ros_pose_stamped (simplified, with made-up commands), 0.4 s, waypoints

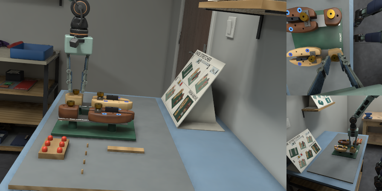R 415 181 930, 1 0 -100, -98 -20 -1, 32. Base. Camera 546 -1031 1229, 9 96 -25, 99 -7 10
pose: {position: {x: 0.4148, y: 0.1807, z: 0.9305}, orientation: {x: -0.773, y: 0.634, z: -0.003, w: 0.002}}
gripper: {position: 0.0321}
base: {forward: 0.0000, left: 0.0000, turn_left: 0.000}

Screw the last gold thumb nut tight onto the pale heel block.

pose: {position: {x: 0.4142, y: 0.1801, z: 0.9309}, orientation: {x: -0.980, y: 0.200, z: -0.003, w: 0.002}}
base: {forward: 0.0000, left: 0.0004, turn_left: 0.000}
